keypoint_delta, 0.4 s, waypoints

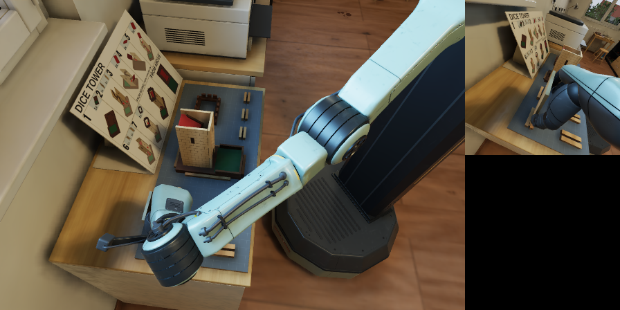R -153 655 255, -32 95 3, 10 0 99, 37, tips 19 17 148, 19 95 150, 8 53 77, -13 50 69. Base. Camera 1527, 2 83 55, 100 -3 0

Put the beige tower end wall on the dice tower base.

R498482520512500498490500469t501519497i502481497m500500499r500501499 B500500500
